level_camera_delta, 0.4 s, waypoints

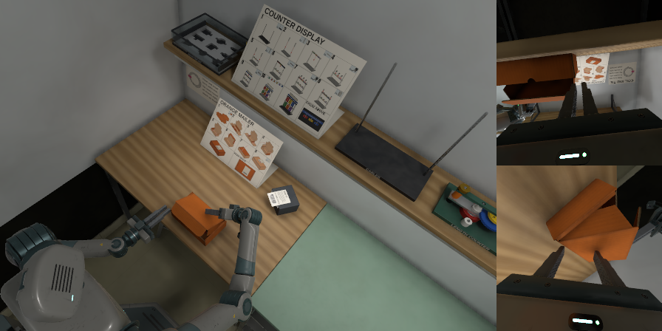R -4 1404 693, -58 70 40, -81 -55 -21, 74. L -230 1404 695, 67 3 74, -74 3 67, 13. Base. Camera 2308, 9 82 57, 99 -11 0

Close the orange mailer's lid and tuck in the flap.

R498500500499501499500 L490470515483543527491 B500500500
